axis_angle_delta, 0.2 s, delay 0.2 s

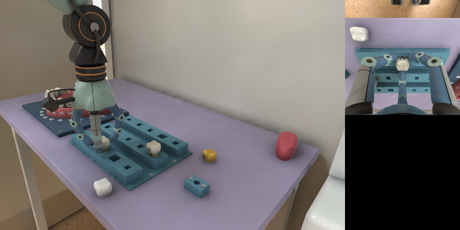R 338 -61 52, 0 0 -100, 50 86 0, 42, tips 0 -24 146, 21 12 146, -34 19 147. Base. Camera 94 -510 335, 68 62 -40, 68 -73 4

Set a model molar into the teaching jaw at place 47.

position: 0.0 0.0 0.0; rotation: -0.78 -0.59 -0.19 0.1; gripper: 3.4; thumb: 0.0 0.4 0.1; index: -0.3 -0.2 0.1; middle: 0.4 -0.2 0.1
base: 0.0 0.0 0.0
